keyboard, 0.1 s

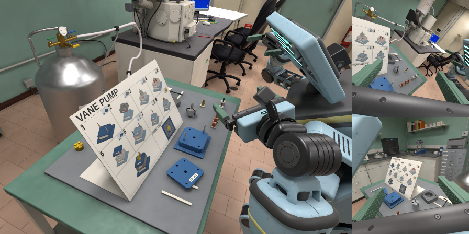R 367 250 833, -92 7 -39, -39 -16 91, 110. L 180 258 411, -22 16 96, 91 -32 26, 110. Base. Camera 588, 5 62 78, 100 -9 0

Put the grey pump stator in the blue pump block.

B 3 9 0.5
